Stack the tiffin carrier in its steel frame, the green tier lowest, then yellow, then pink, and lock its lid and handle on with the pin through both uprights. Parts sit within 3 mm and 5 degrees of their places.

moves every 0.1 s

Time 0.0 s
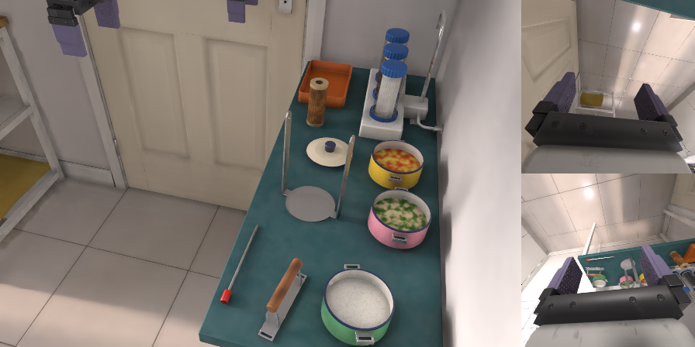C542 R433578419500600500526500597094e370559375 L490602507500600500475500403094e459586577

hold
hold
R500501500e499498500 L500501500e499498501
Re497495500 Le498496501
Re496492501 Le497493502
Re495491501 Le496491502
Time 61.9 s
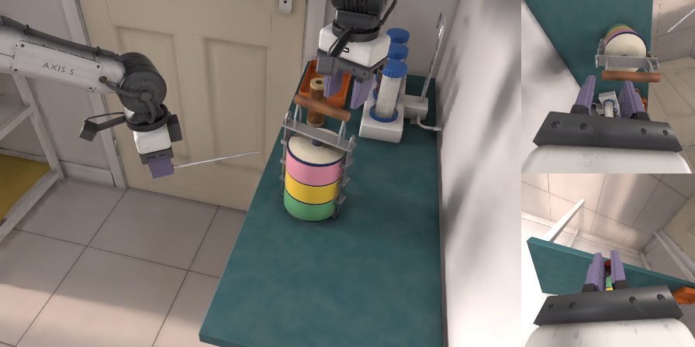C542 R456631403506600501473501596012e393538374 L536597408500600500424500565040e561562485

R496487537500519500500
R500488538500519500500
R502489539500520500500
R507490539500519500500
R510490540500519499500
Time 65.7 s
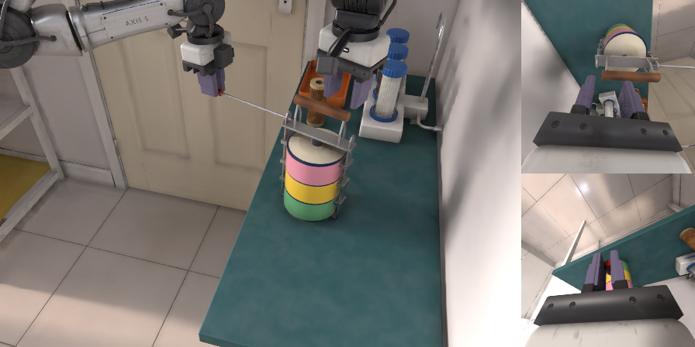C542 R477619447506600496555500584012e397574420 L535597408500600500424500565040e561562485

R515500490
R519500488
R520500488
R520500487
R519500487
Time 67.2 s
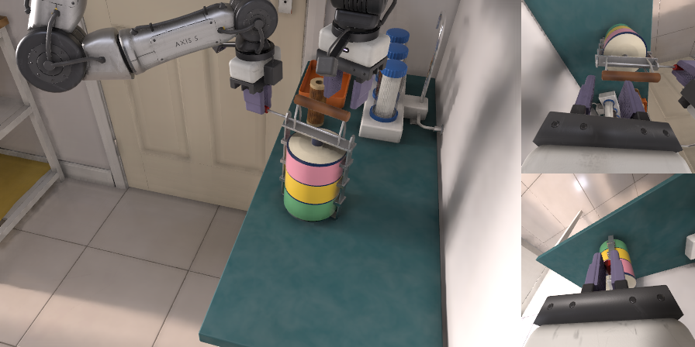C542 R500619432506600496555500584012e418583416 L535597408500600500424500565040e561562485

hold
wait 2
R501500499
R503500498
R505500497
R505500496
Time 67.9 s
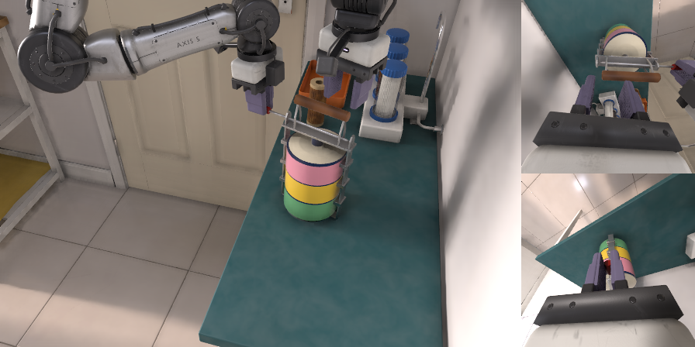C542 R501619431506600496555500584012e419583416 L536597408500600500424500565040e561562485

R505500496
R505500497
R505500497
R505500497
R504500497
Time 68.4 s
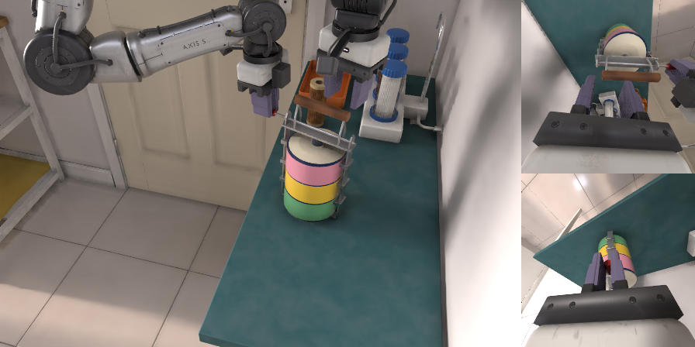C542 R503619429506600496555500584012e421583415 L536597408500600500424500565040e561562485

R505500497
R505500496
R505500496
R504500497
R504500498e506500496
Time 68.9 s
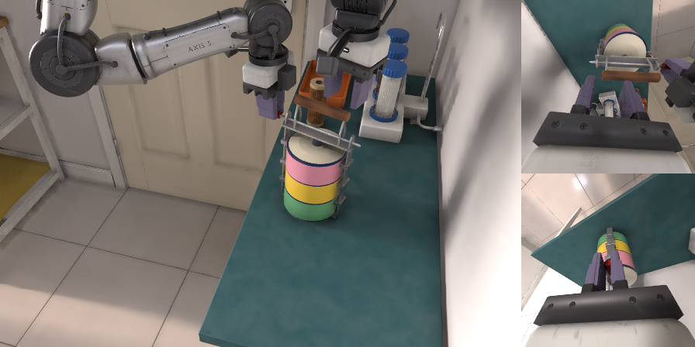C542 R506619428506600496555500584012e424584414 L536597408500600500424500565040e561562485

R503500498
hold
hold
hold
R500500500500500501516
hold
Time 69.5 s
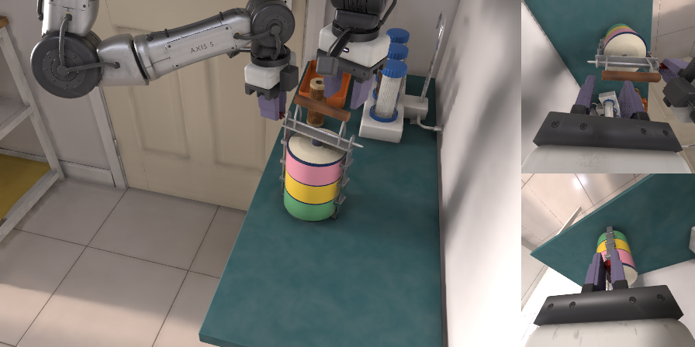C542 R507619427505600496555500584012e425584413 L536597408500600500424500565040e561562485

hold
hold
hold
hold
hold
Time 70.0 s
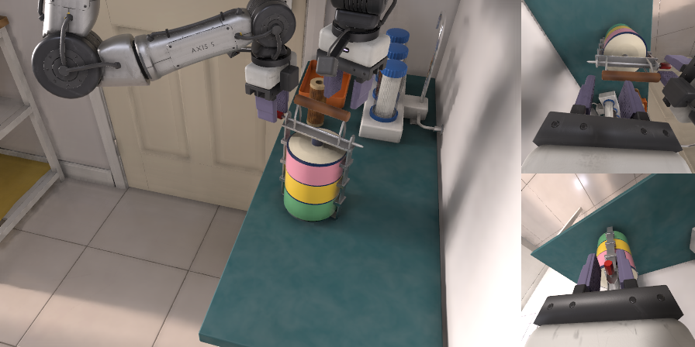C542 R507619427505600496555501584028e425584413 L536597408500600500424500565040e561562485

hold
hold
hold
R497498502 L501499505
R492497505 L502498512
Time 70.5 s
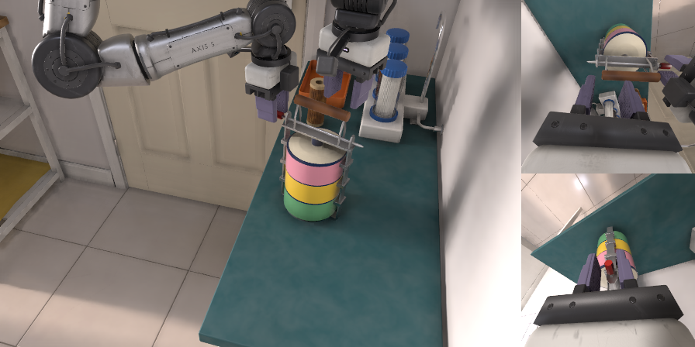C542 R506619427505600496555501584028e425584413 L536597409500600500424500565040e562562486

R485495510 L504497522
R478493513 L505495531e517504525
R470490513 L507493540e530495530
R465489510 L509493544e538486532
R466489506 L509493542e532488532
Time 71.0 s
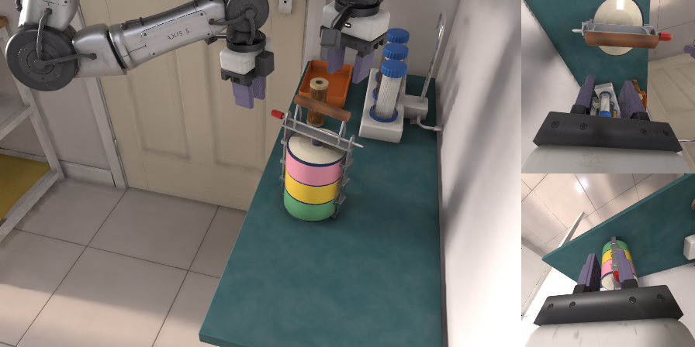C542 R494614433505600496555500584028e413581415 L539594426501600499424501565040e573561499

R470491503 L507494536e524490527
R478494501 L504496526e518491519
R487496500 L503497516e513491511
R495498500 L502499508e507495505
hold
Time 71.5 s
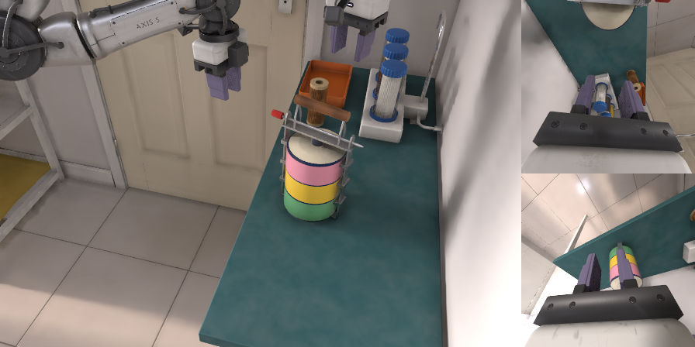C542 R484611434505600496555501584028e404576413 L541592438500600500424501565040e582557508

hold
R500500500
hold
hold
hold
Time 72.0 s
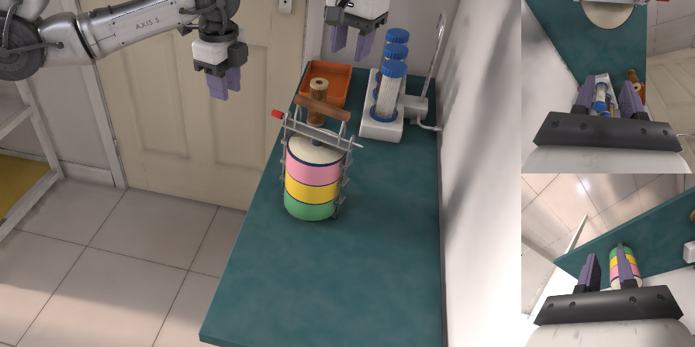C542 R484611434505600496555501584028e404576413 L541592438500600500424500565040e582557508

hold
hold
hold
hold
hold
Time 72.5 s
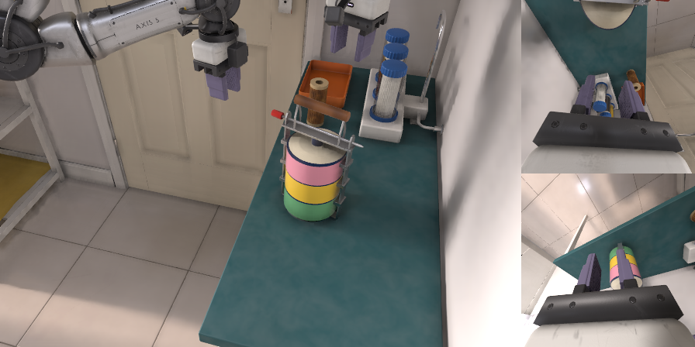C542 R484611434505600496555501584028e404576413 L541592438500600500424500565040e582557508

done
